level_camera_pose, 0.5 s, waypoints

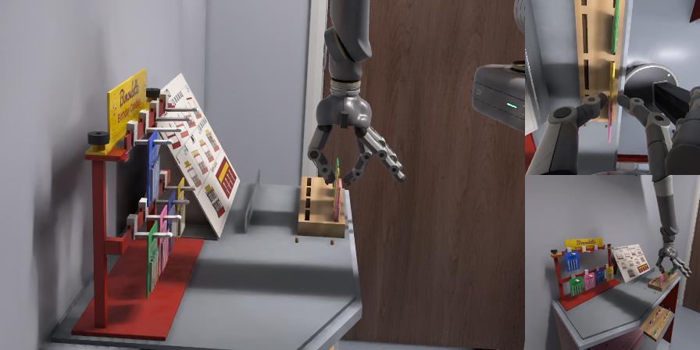R 180 448 1653, 1 100 9, 100 0 -6, 15, tips 0 -20 176, 30 125 157, 0 18 178, -30 124 157. Base. Camera 564, 1 27 96, 100 -4 0
R545612663501600509600500494015t500500500i500500500m500500500r500500500 B500500500

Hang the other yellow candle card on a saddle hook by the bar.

R545612663501600509600500494003t500506500m500495500
